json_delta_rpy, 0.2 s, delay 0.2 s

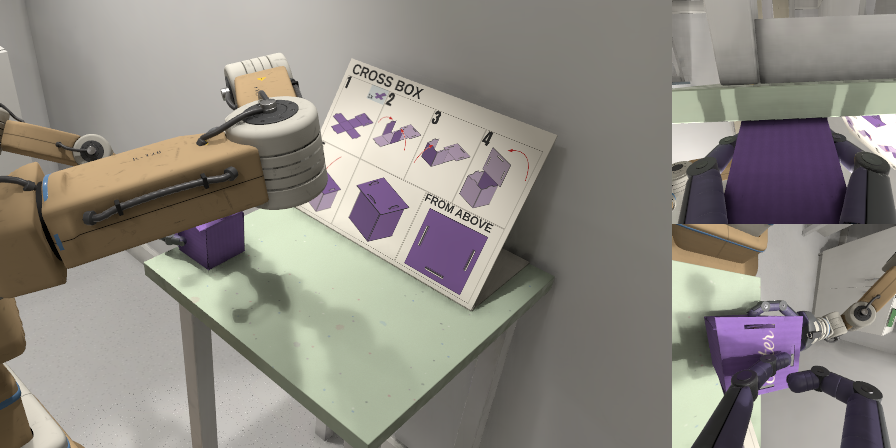R 443 -65 914, -1 61 -79, -1 79 61, 0, tips 0 0 146, 0 11 108. L 443 -58 831, 1 -100 0, 100 1 0, 76, tips 0 48 146, 0 -45 147. Base. Camera -85 -808 1454, 64 54 -55, 68 -73 7

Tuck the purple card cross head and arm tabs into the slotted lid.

{"right": {"position": {"x": 14.7, "y": -7.0, "z": -3.3}, "rotation": {"roll": -7.7, "pitch": -0.1, "yaw": 0.1}}, "left": {"position": {"x": 0.1, "y": 0.4, "z": 0.0}, "grip": 0.49}}
